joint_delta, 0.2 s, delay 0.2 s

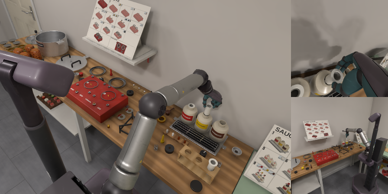R joints -9 40 -14 57 -18 56 53, 730 -43 198, 2 3 -100, 71 -70 0, 33, tips 15 21 124, 24 69 126, 6 69 125, -10 43 56, -22 42 51. Torso joints 615. Base. Camera -149 -268 942, 60 47 -65, 65 -76 5

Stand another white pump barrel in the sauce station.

R493511493546495446525485t502519495i498488497m500494498r500500500l501499501
